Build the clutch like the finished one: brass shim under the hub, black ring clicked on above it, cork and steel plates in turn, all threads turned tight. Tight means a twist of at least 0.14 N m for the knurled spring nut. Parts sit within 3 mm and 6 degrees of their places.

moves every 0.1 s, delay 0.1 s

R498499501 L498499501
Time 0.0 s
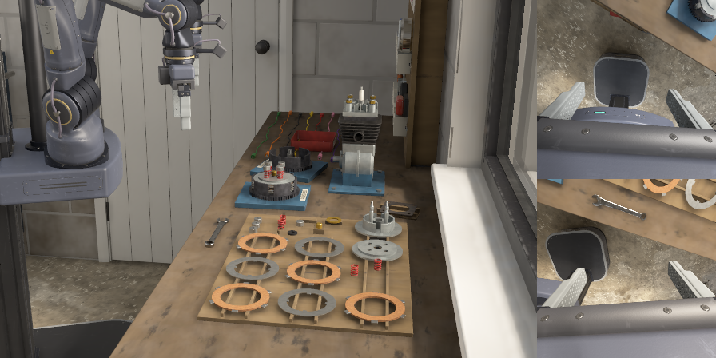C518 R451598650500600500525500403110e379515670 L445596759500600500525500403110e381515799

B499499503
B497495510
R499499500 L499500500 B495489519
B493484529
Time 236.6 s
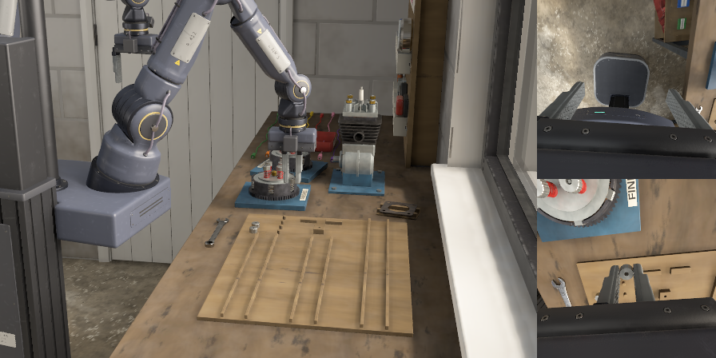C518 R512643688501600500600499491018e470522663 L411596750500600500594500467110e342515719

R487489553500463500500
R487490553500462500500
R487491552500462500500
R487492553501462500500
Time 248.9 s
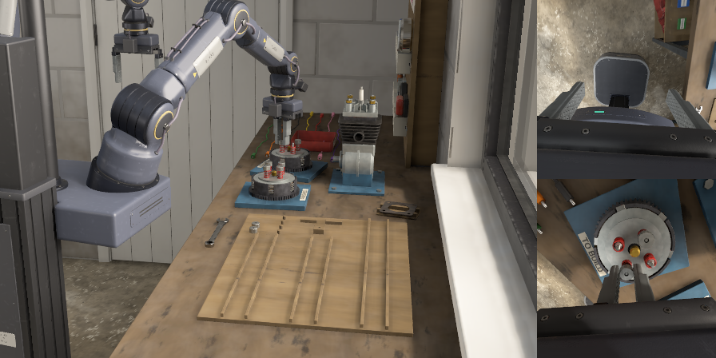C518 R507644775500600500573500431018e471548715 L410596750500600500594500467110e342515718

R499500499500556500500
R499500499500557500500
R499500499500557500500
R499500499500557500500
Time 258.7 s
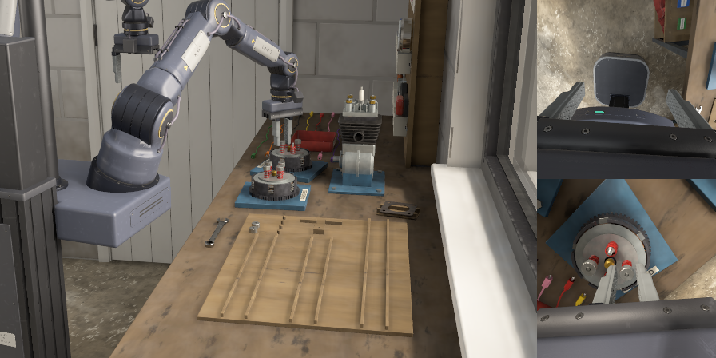C518 R507645775500600500423500436025e461549723 L410596750500600500594500467110e342515718

R499498499500445500500
R499499500500446500500
R499499500500446500500
R500499499500446500500
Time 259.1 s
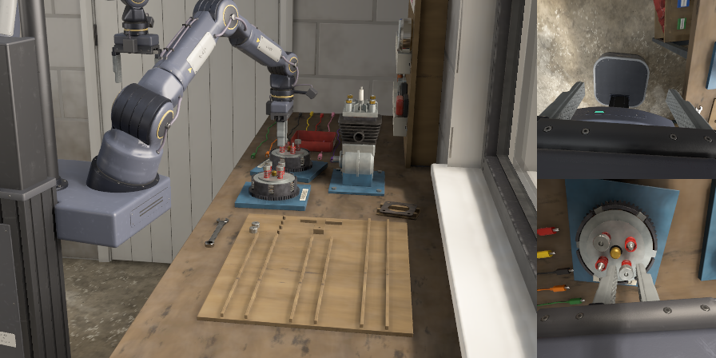C518 R507645775500600500491500400025e466548719 L410596750500600500594500467110e342515718

R499498499500446500500
R499499499499446500500
R499499499499446500500
R499499500500447500500
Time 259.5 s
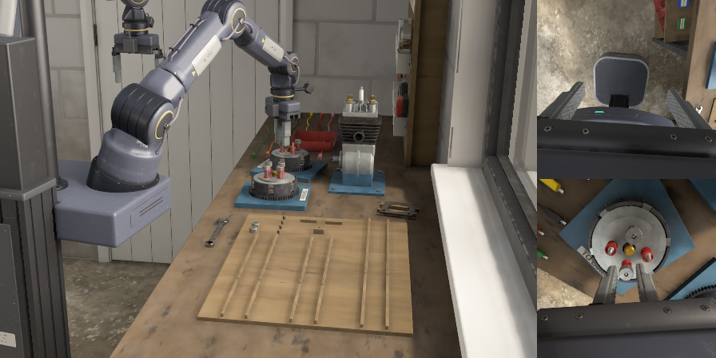C518 R508644775500600500565500424025e470549716 L410596750500600500594500467110e342515718

R499499499500446500500
R499499499500449500500
R499499499500468500500
R499499499500488500500
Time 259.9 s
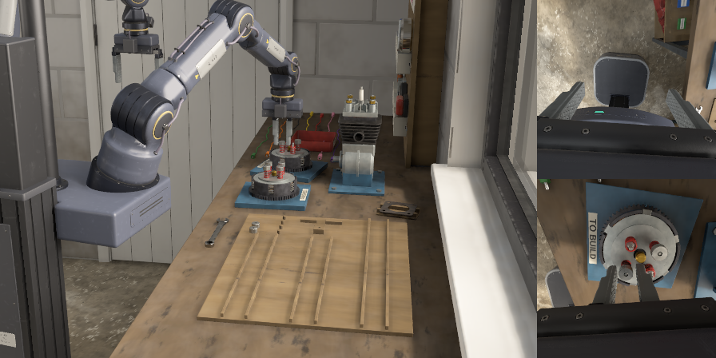C518 R507645775500600500600500491025e475550713 L410596750500600500594500467110e342515718

hold
R498499500500500500475
hold
hold
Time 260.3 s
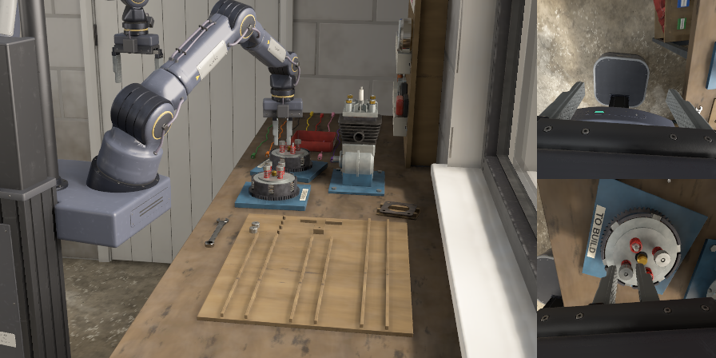C518 R508645775500600500600500502025e475550713 L410596750500600500594500467110e342515718

hold
hold
hold
R499499499500521500500
R499499499501543500500
